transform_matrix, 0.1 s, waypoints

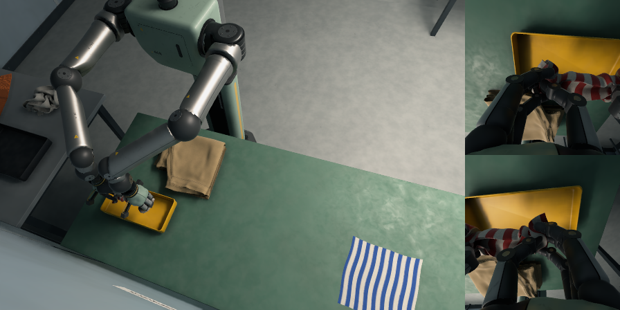R 646 -63 139, 0 0 -100, 10 -99 0, 1, tips 0 -9 144, 23 -4 143, 0 10 147, -23 -5 142. L 631 75 137, -1 0 -100, 10 -100 0, 0, tips 0 5 143, 23 9 140, 0 -12 146, -23 11 140. Base. Camera 786 676 1280, -38 -28 -88, -44 89 -10
right matrix: 0.995 0.102 0.002 0.646 0.102 -0.995 0.000 -0.063 0.002 0.000 -1.000 0.139; gripper: 0.001; thumb: 0.000 -0.009 0.144; index: 0.023 -0.004 0.143; middle: 0.000 0.010 0.147; ring: -0.023 -0.005 0.142
left matrix: 0.995 0.096 -0.006 0.631 0.097 -0.995 0.002 0.075 -0.006 -0.002 -1.000 0.137; gripper: 0.000; thumb: 0.000 0.005 0.143; index: 0.023 0.009 0.140; middle: 0.000 -0.012 0.146; ring: -0.023 0.011 0.140
base: 0.000 0.000 0.000

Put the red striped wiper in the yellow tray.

right matrix: 0.996 0.087 0.002 0.645 0.087 -0.996 -0.008 -0.063 0.002 0.009 -1.000 0.139; gripper: 0.000; thumb: 0.000 0.017 0.128; index: 0.023 -0.011 0.139; middle: 0.000 -0.007 0.139; ring: -0.023 -0.010 0.139
left matrix: 0.997 0.083 -0.001 0.631 0.083 -0.997 0.004 0.079 -0.001 -0.004 -1.000 0.138; thumb: 0.000 -0.016 0.129; index: 0.023 0.011 0.139; middle: 0.000 0.005 0.140; ring: -0.023 0.013 0.139
base: 0.002 -0.013 -0.003
